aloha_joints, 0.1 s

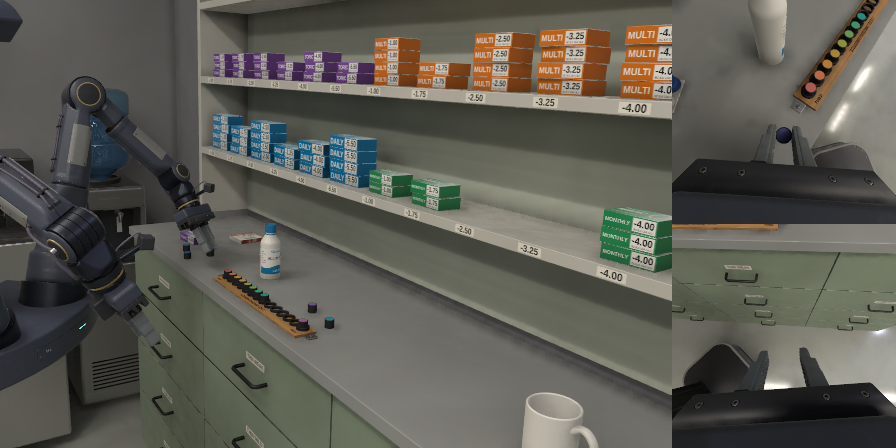R joints 13 16 -4 101 13 46 103, 488 -276 96, 32 38 -87, 76 -65 0, 42. L joints -27 3 -69 120 33 34 91, 384 390 69, 52 -17 -84, -32 -95 0, 21. Torso joints 521. Camera 942 -1275 548, -12 97 -23, 99 13 4
[-0.464, 0.054, -1.204, 2.098, 0.567, 0.590, 1.587, 0.19, 0.223, 0.276, -0.069, 1.767, 0.231, 0.811, 1.800, 0.38, 0.521]

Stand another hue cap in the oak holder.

[-0.492, 0.159, -1.120, 2.048, 0.636, 0.616, 1.603, 0.09, 0.223, 0.276, -0.069, 1.768, 0.231, 0.810, 1.800, 0.38, 0.521]
